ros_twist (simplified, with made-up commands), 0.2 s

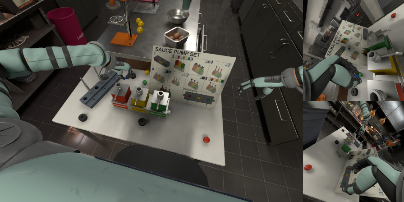R 440 -298 287, 0 0 -100, 26 97 0, 44, tips 12 11 105, 18 67 106, 3 67 106. L 469 252 227, 7 6 -100, -65 76 1, 8, tips 13 -27 105, 18 -46 105, 4 -48 105. Base. Head 14 57. Camera 69 17 704, 52 13 -85, 24 -97 0

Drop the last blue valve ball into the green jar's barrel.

right_twist: {linear: {x: 0.000, y: -0.002, z: 0.000}, angular: {x: 0.00, y: 0.00, z: 0.00}}
right_gripper: {position: 0.044}
right_thumb: {thumb_x: 0.000, thumb_y: 0.000, thumb_z: 0.000}
right_index: {index_x: 0.000, index_y: 0.000, index_z: 0.000}
right_middle: {middle_x: 0.000, middle_y: 0.000, middle_z: 0.000}
left_twist: {linear: {x: -0.039, y: -0.231, z: 0.017}, angular: {x: -0.02, y: -0.02, z: -0.69}}
left_gripper: {position: 0.000}
left_thumb: {thumb_x: 0.001, thumb_y: 0.000, thumb_z: -0.005}
left_index: {index_x: 0.000, index_y: 0.000, index_z: 0.000}
left_middle: {middle_x: 0.000, middle_y: 0.000, middle_z: 0.000}
cmd_vel: {linear: {x: 0.000, y: 0.000}, angular: {z: 0.00}}
head: {pan: 0.00, tilt: 0.00}
